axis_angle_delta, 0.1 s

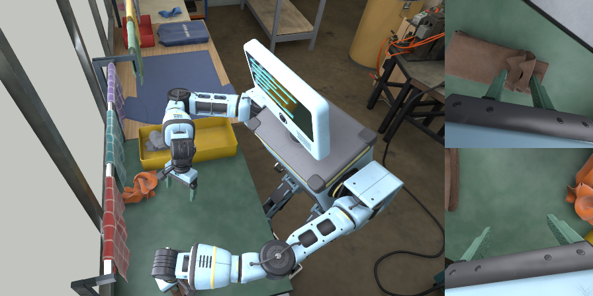R 490 -183 145, 17 7 -98, 40 -92 0, 100. L 631 73 37, -16 0 -99, 99 -3 -16, 44. Base. Camera 714 411 1086, -38 -55 -75, -83 55 2

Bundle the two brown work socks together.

right position: 0.0 0.0 0.0
left position: 1.2 -0.2 1.3; rotation: -0.03 -1.00 0.00 4.7; gripper: 6.3
base: 0.0 0.0 0.0
